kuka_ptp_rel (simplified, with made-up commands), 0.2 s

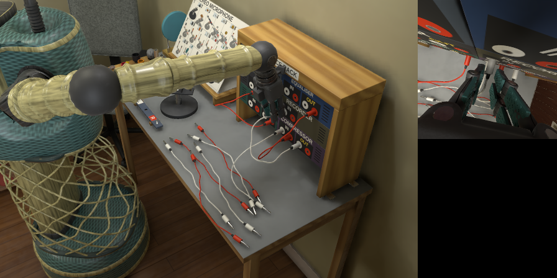R joints 125 33 57 89 -63 -63 7, 860 -123 1028, 22 18 -96, 63 -78 0, 21. Torso joints 529. Camera 834 -1209 1827, -13 75 -65, 99 15 -3

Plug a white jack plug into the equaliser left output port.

PTP_REL {A1 2.16, A2 2.30, A3 0.33, A4 2.60, A5 -0.51, A6 -2.02, A7 1.59}
GRIP(27.5)
